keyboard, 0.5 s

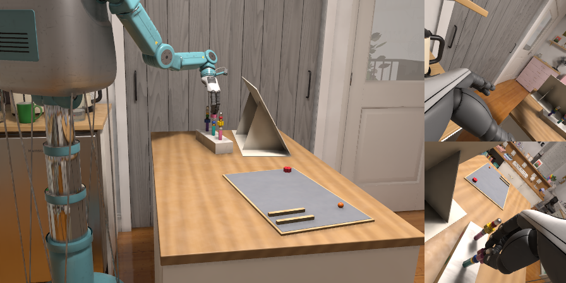R 12 307 1605, 0 100 0, 17 0 -99, 6, tips 15 37 124, 24 58 125, 6 57 125. L -677 164 1769, 85 37 -38, -36 -12 -93, 96, tips 15 12 123, 21 -106 124, 4 -106 125. Base. Camera 463, 0 27 96, 100 -2 0

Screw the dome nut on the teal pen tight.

R> d1 q1 thumb -1 -4 1 index 1 4 1 middle 0 1 0
